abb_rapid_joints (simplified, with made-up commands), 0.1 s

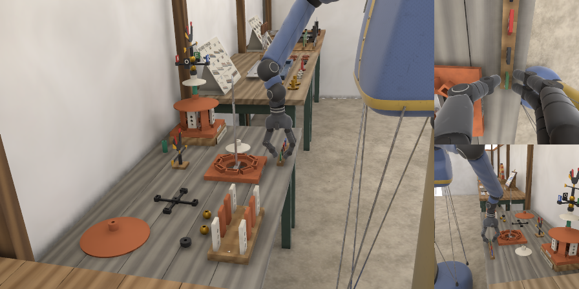R joints 74 68 -122 121 -52 -26 -40, 415 -432 48, -6 0 -100, -99 9 5, 22, tips 0 -23 176, 15 22 178, -15 22 178. Torso joints 841. Base. Camera 326 1248 784, 19 -91 -38, -98 -18 -6
MoveAbsJ [73.6,68.4,-122.1,120.5,-52.2,-25.7,-40.1], v10, fine, tool0;
g_MoveTo 22.3;
Set_thumb [0.0,-23.2,176.4];
Set_index [15.2,21.6,178.2];
Set_middle [-15.2,21.6,178.2];
Set_torso [841.0];
Set_base [0.0,0.0,0.0];

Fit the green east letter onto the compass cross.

MoveAbsJ [73.2,68.3,-122.1,120.3,-51.6,-26.0,-40.5], v50, fine, tool0;
g_MoveTo 22.2;
Set_thumb [0.0,-23.3,176.4];
Set_index [15.2,21.6,177.5];
Set_middle [-15.2,21.6,177.5];
